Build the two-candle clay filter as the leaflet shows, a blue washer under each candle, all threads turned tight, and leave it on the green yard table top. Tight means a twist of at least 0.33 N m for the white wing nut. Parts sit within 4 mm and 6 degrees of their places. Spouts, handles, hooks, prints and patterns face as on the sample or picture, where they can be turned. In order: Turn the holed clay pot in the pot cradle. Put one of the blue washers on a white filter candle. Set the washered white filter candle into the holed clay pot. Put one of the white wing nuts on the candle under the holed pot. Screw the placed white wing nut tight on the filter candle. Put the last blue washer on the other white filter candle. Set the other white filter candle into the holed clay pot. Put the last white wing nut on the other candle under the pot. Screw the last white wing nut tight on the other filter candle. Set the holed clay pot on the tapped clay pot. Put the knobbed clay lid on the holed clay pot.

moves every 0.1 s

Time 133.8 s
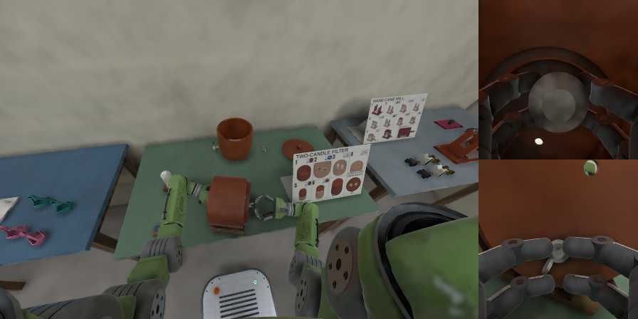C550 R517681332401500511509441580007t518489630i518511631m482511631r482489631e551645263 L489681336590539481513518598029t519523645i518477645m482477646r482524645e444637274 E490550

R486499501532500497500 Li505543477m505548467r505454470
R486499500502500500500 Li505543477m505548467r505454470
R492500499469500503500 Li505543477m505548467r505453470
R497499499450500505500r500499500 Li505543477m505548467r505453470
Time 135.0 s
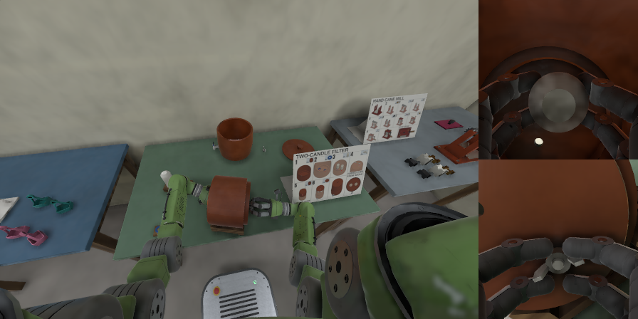C550 R513681333401500511506578562007t518489630i518512630m482511631r482489630e551643264 L489681336590538481513518597029t519523645i518477645m482477646r482524645e444637274 E490550

R500499499445500506500 Li506543477m505548467r505454470
R501500499444500506500 Li506543477m505548467r505454470
R501500499444500506500i500500501r500499501 Li506543477m505548467r505454470
R501499499445500506500 Li506543477m505548467r505453470
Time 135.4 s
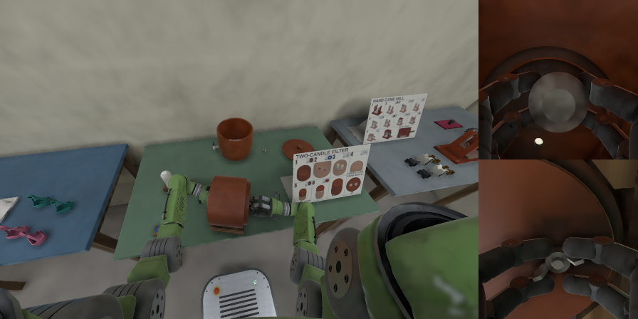C550 R513681333401500511498599486007t518489630i518512630m482511631r482488631e551640265 L489681336590538481513518598029t519523645i518477645m482477646r482524645e444637274 E490550

R501499499446500506500e501495504 Li506543477m505548467r505453470
R501499499461500504500 Li506543477m505548467r505454470
R501499499482500502500 Li506543477m505548467r505454470
Li506543477m505548467r505454470
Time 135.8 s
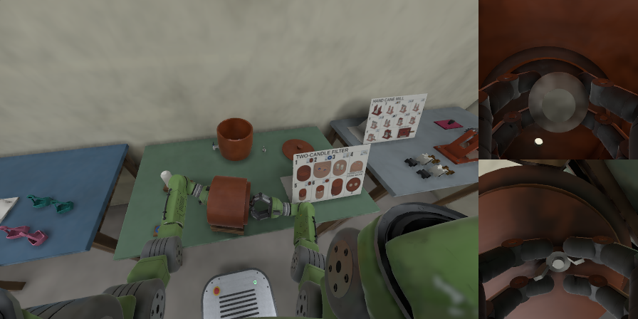C550 R513681333401499511493577437007t518489630i518512631m482511631r482488631e552639266 L489681336590538481513518598029t519523645i518477645m482477646r482524645e444637274 E490550

Ri500499499 Li506543477m505548467r505453470
Rr500500499 Li506543477m505548467r505454470
R505500498506500499500 Li506543477m505548467r505454470
R512500498514500498500 Li506543477m505548467r505454470
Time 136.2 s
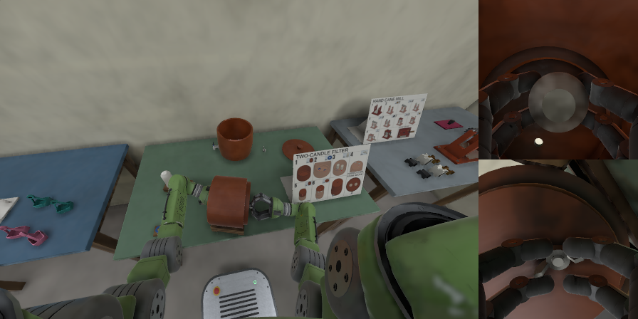C550 R515681332401500511493580441007t518489630i518512631m482511631r482488631e552639266 L489681336590538481513518598029t519523645i518477645m482477646r482524645e444637274 E490550

R512499498530500497500 Li506543477m505548467r505454470
R507499499546500495500 Li506543477m505548467r505454470
R502500499554500494500 Li506543477m505548467r505454470
R500499498556500494500 Li506543477m505548467r505454470
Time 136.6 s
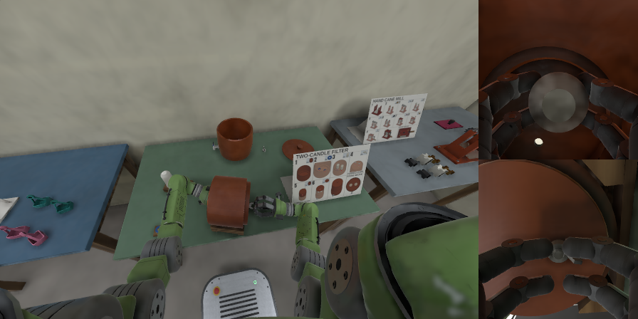C550 R517681332401500511499600492006t518489630i518511630m482511631r482488630e552641266 L489681336590539481513518598029t519523645i518477645m482477646r482524645e444637274 E490550

R499499499557500494500 Li506543477m505548467r505454470
R500499499558500493500 Li506543477m505548467r505454470
R500500499558500493500 Li506543477m505548467r505454470
R500500499557500494500 Li506543477m505548467r505454470
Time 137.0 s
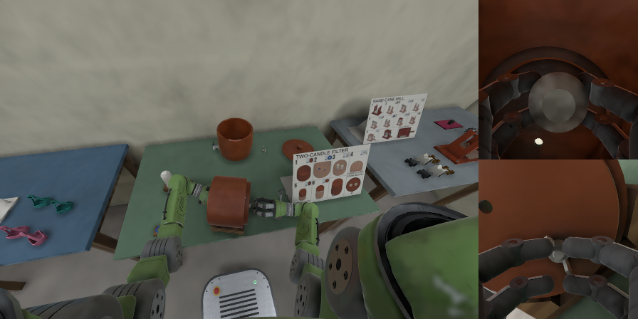C550 R517681332401500511508565575006t518489630i518511630m482511631r482488630e552643264 L489681336590539481513518598029t519523645i518477645m482477646r482524645e444637274 E490550

R500499499557500494500 Li506543477m505548467r505454470
R500499499557500494500 Li506543477m505548467r505454470
R500500499557500494500 Li506543477m505548467r505454470
R500500499558500494500 Li506543477m505548467r505454470
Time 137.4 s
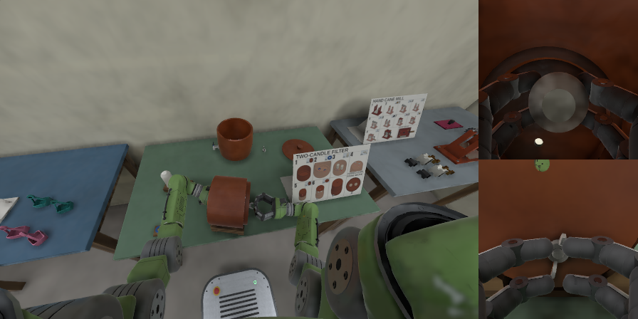C550 R517681332401500511511488599006t518489630i518511630m482511631r482488630e551645264 L489681336590539481513518598029t519523645i518477645m482477646r482524645e444637274 E490550

R500499499557500494500 Li506543477m505548467r505454470
R500499499557500494500 Li506543477m505548467r505454470
R494499500547500495500 Li506543477m505548467r505454470
R486499500532500497500 Li506543477m505548467r505454470
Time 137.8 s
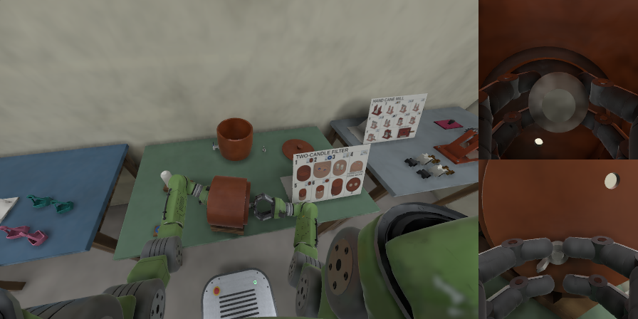C550 R515681332401500511507425566006t518489630i518511630m482511631r482488630e551646263 L489681336590539481513518598029t519523645i518477645m482477646r482524645e444637274 E490550

R486499500503500500500 Li506543477m505548467r505454470
R492500500472500503500 Li506543477m505548467r505453470
R497500499454500505500 Li506543477m505548467r505453470
R499499499449500505500r500500501 Li506543476m505548466r505453469
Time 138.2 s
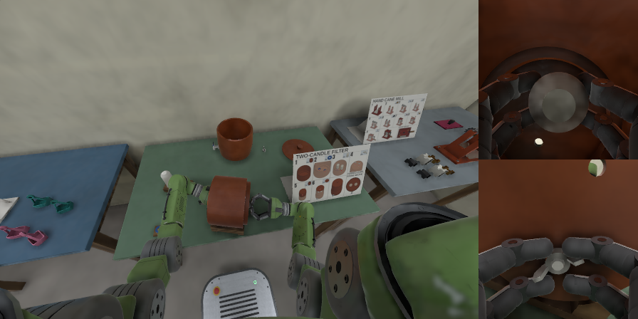C550 R512681333401499511510457590006t518489630i518511630m482511631r482489630e550646262 L489681336590539481513518597029t519523645i518477645m482477646r482524645e444637274 E490550

R500499499448500505500 Li506543477m505548467r505454470
R500499499448500506500i500501501 Li506543477m505548467r505454470
R501500499449500506500 Li506543477m505548467r505454470
R501499499449500505500 Li506543477m505548467r505454470
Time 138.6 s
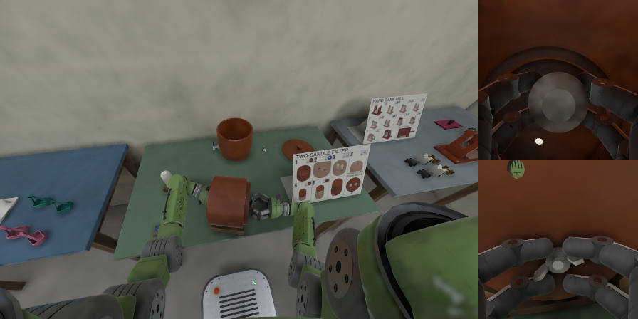C550 R513681333401500511510530595007t518489630i518512631m482511631r482489631e550645263 L489681336590539481513518597029t519523645i518477645m482477646r482524645e444637274 E490550

R501499499449500505500 Li506543477m505548467r505453470
R501499499450500506500 Li506543477m505548467r505454470
R501499499469500504500 Li506543476m505548466r505454469
R501499499496500500500 Li506543476m505548466r505454469
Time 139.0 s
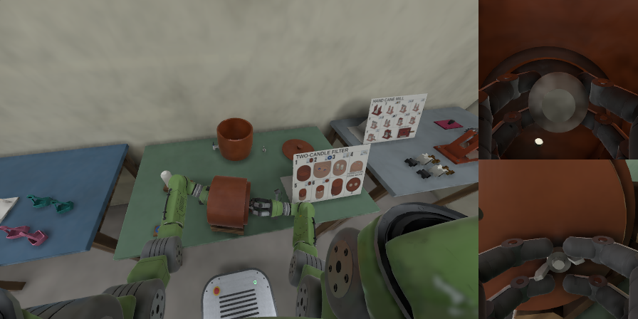C550 R513681333401499511507575565007t518489630i518512631m482511631r482489631e551643264 L489681336590539481512518598029t519523645i518477645m482477646r482524645e444637274 E490550

R506500499514500498500 Li506543476m505548466r505454470
R512500498519500498500r500499500 Li506543476m505548466r505454470
R511499498510500499500 Li506543477m505548467r505454470
R506499498496500500500 Li506543477m505548467r505454470
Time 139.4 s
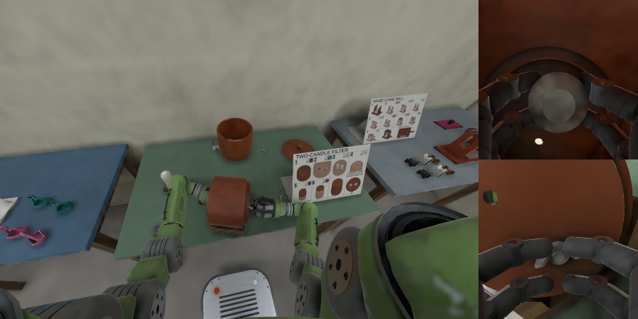C550 R517681332401500511508563577007t518489630i518512631m482511631r482488631e551643264 L489681336590539481512518598029t519523645i518477645m482477646r482524645e444637274 E490550

R496500499497500500500 Li506543476m505548466r505454470
R486500500508500499500 Li506543476m505548466r505454470
R485499501500500500500 Li506543476m505548466r505454470
R492499500480500502500 Li506543477m505548467r505454470
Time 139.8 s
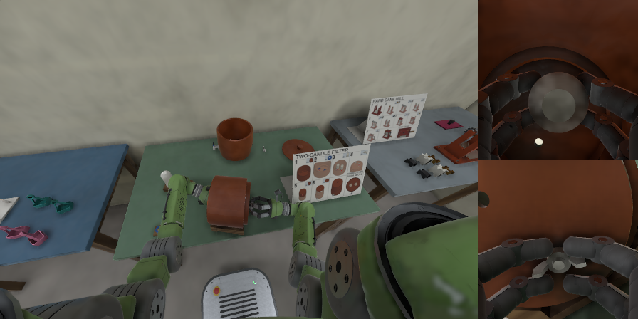C550 R512681333401500511508566575007t518489630i518512631m482511631r482488631e550644263 L489681336590539481512518598029t519523645i518477645m482477646r482524645e444637274 E490550

R498499499465500504500e500500501 Li506543477m505548467r505454470
R500499499461500505500 Li506543476m505548466r505454470
R500499499461500505500 Li506543476m505548466r505454470
R500499499461500504500i500499500r500500499 Li506543476m505548466r505454469
